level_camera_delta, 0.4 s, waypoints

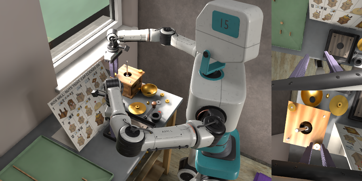R -127 1083 1426, 0 100 -1, -45 -1 -90, 30. L -91 1017 919, 0 100 0, 19 0 98, 61. Base. Camera 1215, 0 65 76, 100 0 0

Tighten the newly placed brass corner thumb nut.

R501500501501495500470 L500500500 B500500500
